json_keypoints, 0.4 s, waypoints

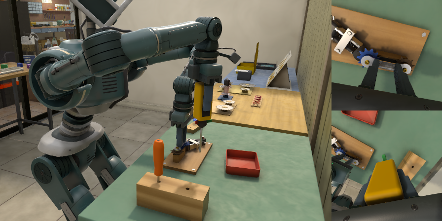R 463 -111 274, 0 1 -100, 66 -76 -1, 42. L 363 35 77, 0 0 -100, -3 -100 0, 31. Base. Camera 629 -897 516, -32 89 -32, 94 34 2
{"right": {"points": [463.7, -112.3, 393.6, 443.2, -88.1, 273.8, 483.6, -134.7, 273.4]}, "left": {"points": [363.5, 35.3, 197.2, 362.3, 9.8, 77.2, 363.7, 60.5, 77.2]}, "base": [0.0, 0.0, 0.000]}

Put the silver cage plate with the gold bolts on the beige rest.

{"right": {"points": [463.5, -112.5, 394.6, 446.2, -92.0, 274.8, 480.2, -131.0, 274.4]}, "left": {"points": [363.2, 36.4, 207.5, 362.0, 13.5, 87.5, 363.3, 58.8, 87.5]}, "base": [-0.2, 0.0, 0.000]}
